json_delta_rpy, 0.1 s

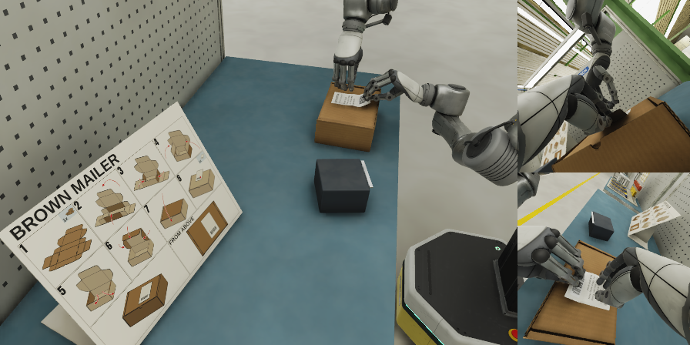R 601 -26 977, -10 -4 -99, 20 98 -6, 11, tips 16 37 134, 25 64 135, 7 64 136, -11 65 131. L 543 -17 956, 84 8 -53, -53 -4 -85, 0, tips 17 -40 134, 25 -52 135, 7 -54 135, -11 -51 131. Base. Camera 556 1108 1540, 22 -74 -63, -96 -28 0

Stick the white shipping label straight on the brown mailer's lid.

{"right": {"position": {"x": 2.8, "y": 2.8, "z": -7.2}, "rotation": {"roll": -0.5, "pitch": 0.1, "yaw": 0.0}, "grip": 0.11}}
